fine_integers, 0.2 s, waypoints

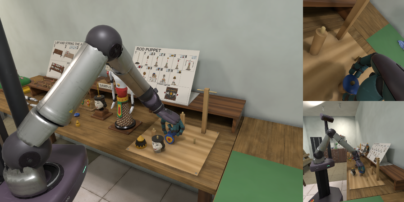R 443 408 50, 1 3 -100, 100 -9 1, 42, tips 15 18 125, 24 75 126, 6 75 125, -10 40 66, -21 39 59. Base. Camera 446 -421 592, -10 90 -42, 99 9 -4
44308,40797,5041,-23076,-21097,-504,4195,1545,1790,12467,2366,7478,12590,600,7491,12538,-980,4019,6609,-2106,3946,5917,0,0,0

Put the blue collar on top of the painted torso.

44308,40805,5053,-23075,-21096,-506,2111,1545,2690,12467,2360,6747,12583,600,6991,12538,-987,4016,6588,-2080,3949,5922,-1,-1,0
